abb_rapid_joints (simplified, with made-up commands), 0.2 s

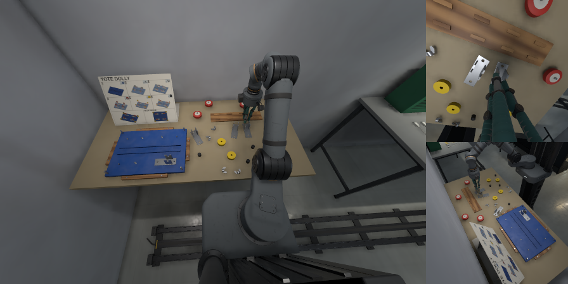R joints 18 -13 37 91 -17 62 -82, 611 -80 85, -2 0 -100, 88 -48 -1, 21. Torso joints 731. Base. Camera 12 163 734, 56 -4 -83, -6 -100 0
MoveAbsJ [17.8,-13.4,37.3,90.6,-17.1,62.1,-82.4], v10, fine, tool0;
g_MoveTo 20.6;
Set_torso [731.4];
Set_base [0.0,0.0,0.0];

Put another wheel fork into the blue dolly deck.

MoveAbsJ [17.6,-13.5,37.0,91.1,-17.2,61.5,-81.9], v10, fine, tool0;
